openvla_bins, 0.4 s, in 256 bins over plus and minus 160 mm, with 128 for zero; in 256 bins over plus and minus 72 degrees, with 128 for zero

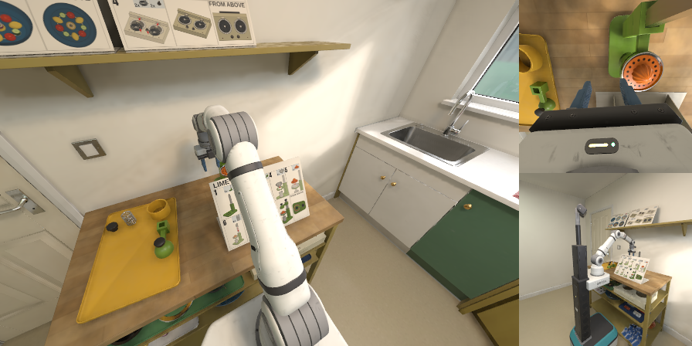R -229 -31 854, -3 75 66, 86 -33 40, 53. Base. Camera 726, 0 -78 -63

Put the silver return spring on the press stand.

50 170 110 136 125 132 128 128 128 128
